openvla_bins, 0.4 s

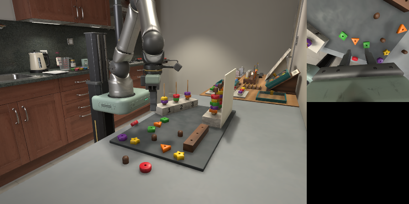R 1 13 723, 1 96 29, -7 29 -95, 42. Base. Camera 314, -2 -96 -28

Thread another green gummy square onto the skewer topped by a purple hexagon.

121 163 112 128 129 127 98 128 128 128
